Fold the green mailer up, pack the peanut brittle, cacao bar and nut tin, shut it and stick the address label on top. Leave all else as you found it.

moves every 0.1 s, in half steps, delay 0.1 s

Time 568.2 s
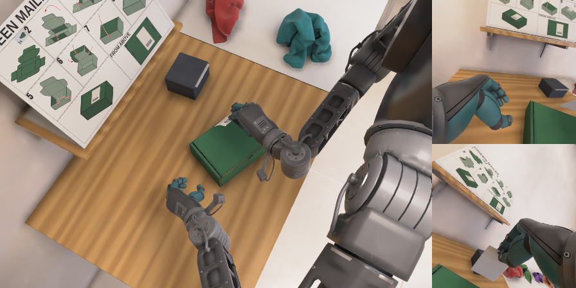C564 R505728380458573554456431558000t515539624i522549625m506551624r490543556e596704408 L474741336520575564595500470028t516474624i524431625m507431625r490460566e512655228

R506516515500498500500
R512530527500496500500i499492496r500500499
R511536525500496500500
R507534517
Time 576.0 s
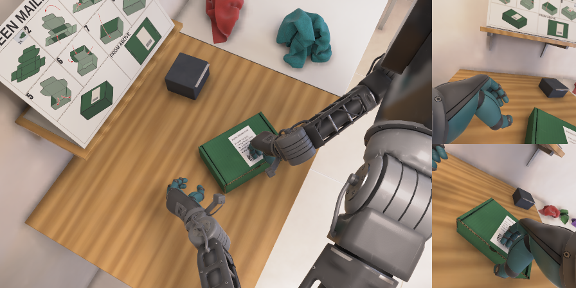C564 R527759361509599487440516579048t515515624i524578625m506578625r490540566e611706401 L474741336520575564595500470028t516474624i524431625m507431625r490460566e512655228

R502494501501498498500
R499482504
R488474517500500500500
R478478535
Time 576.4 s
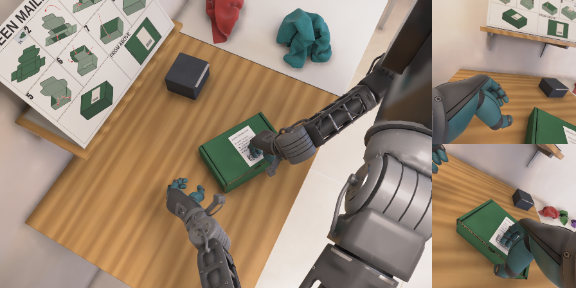C564 R527757361510599488440515578048t515515624i524578626m506578625r490540566e610706401 L474741336520575564595500470028t516474624i524431625m507431625r490460566e512655228

R470486551
R463494559
R462500561e480496533
R466504556
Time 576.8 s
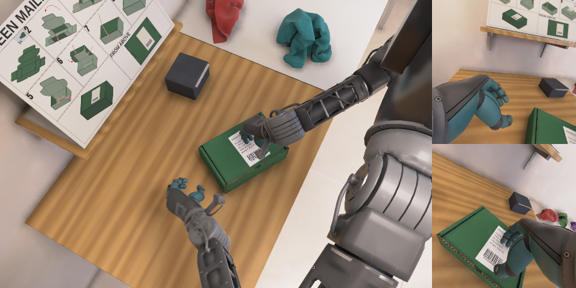C564 R520754372510599488440516579048t515515624i524578626m506578625r490540566e608706405 L474741336520575564595500470028t516474624i524431625m507431625r490460566e512655228

R479512537
R490520516
R499522502
R500518500
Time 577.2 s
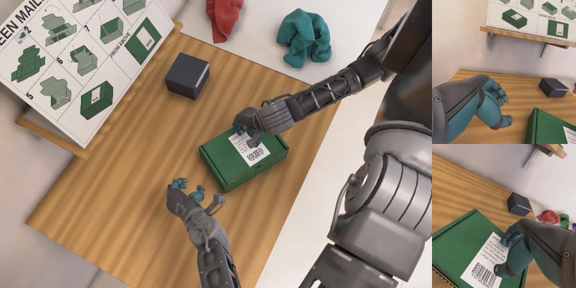C564 R516757379510599488440516578048t515515624i524578626m506578625r490540566e606705410 L474741336520575564595500470028t516474624i524431625m507431625r490460566e512655228

R500512500
hold
hold
hold
R505480498504498501500t500493500i500511500m500509500
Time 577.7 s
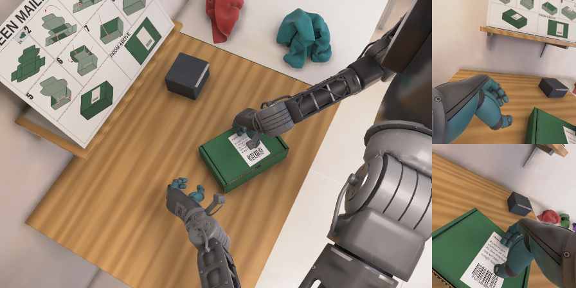C564 R516759379509599488440515579047t515515624i524577625m506578625r490540566e606705410 L474741336520575564595500470028t516474624i524431625m507431625r490460566e512655228

R513456500510496508500i500513500m500511500
R532444513511488512500i500508500m500507500
R553450531511480512500i500501500
R569460545511472510500i500498500m500499500e568480586
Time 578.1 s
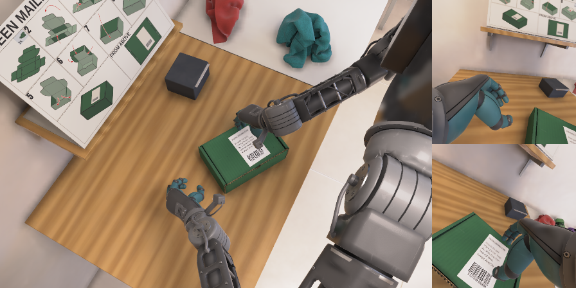C564 R518751380504600494436507577063t515509624i524588625m506587625r490540566e610705413 L474741336520575563595500470028t516474624i524431625m507431625r490460566e512655228

R576468551509468510500i500498500m500499500
R577470554508466509500
R577472554508466509500
R577472554508466509500
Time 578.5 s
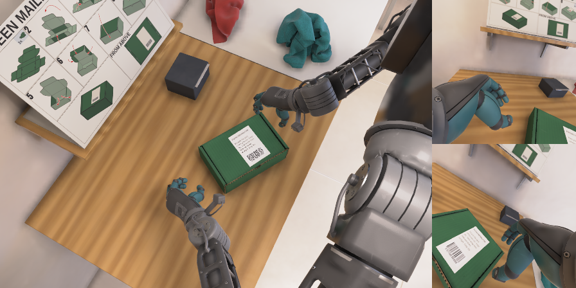C564 R534743391497600501420497560063t515508624i524586625m506586625r490540566e627699432 L474741336520575564595500470028t516474624i524431625m507431625r490460566e512655228

R572474550506470508500
R547484531502482505500
R516496510502492501500
hold
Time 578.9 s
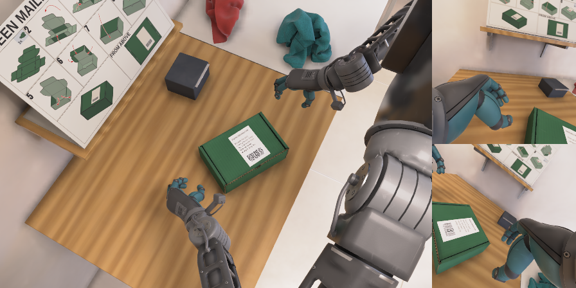C564 R548738400490599504410489542063t515508624i524586625m506586625r490540566e642684449 L475741337520575564595500470028t516474624i524431625m507431625r490460566e512655228

hold
R501500503
hold
hold
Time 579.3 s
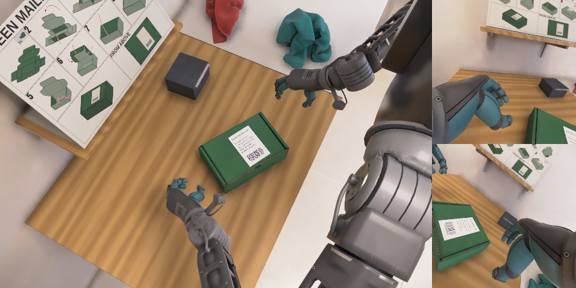C564 R548738400491599505410489541063t515508624i524586625m506586625r490540566e642683449 L474741336520575564595500470028t516474624i524431625m507431625r490460566e512655228

hold
hold
hold
hold
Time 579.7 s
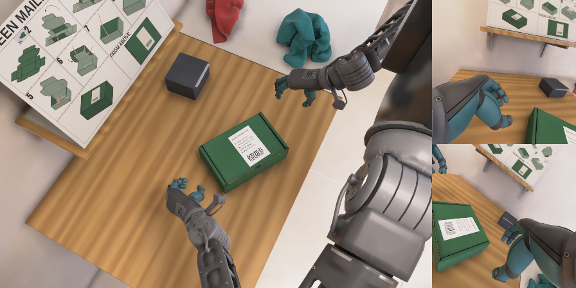C564 R548738400491599505410489541063t515508624i524586625m506586625r490540566e642683449 L474741336520575564595500470028t516474624i524431625m507431625r490460566e512655228

hold
hold
hold
hold
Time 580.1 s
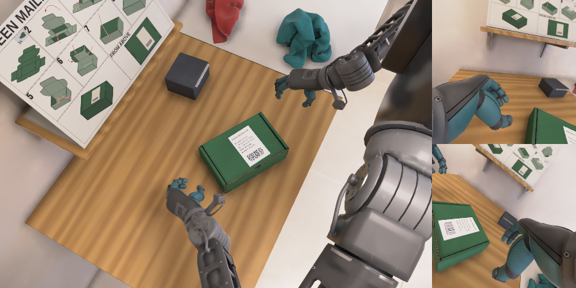C564 R548738400491599505410489541063t515508624i524586625m506586625r490540566e642683449 L474741336520575564595500470028t516474624i524431625m507431625r490460566e512655228

done
